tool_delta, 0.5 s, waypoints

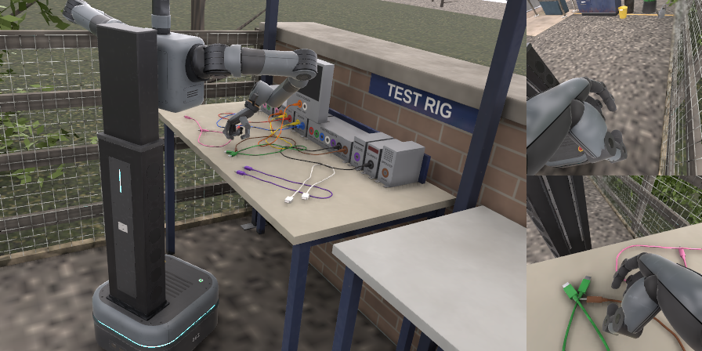R -57 690 1867, 10 87 -47, -95 23 22, 13, tips 17 26 108, 26 67 109, 6 44 75, -13 40 67. L -585 576 2171, -37 88 29, 36 -15 92, 18, tips 17 -22 108, 26 -71 109, 6 -44 74, -13 -41 66. Base. Camera 1568, 3 41 91, 100 -7 0

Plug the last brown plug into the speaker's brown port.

R496503510499500500500t500500500i501500500m500500500r500501499 L500500500500500500501t500500500i500500500m500500500r500500499 B500500500
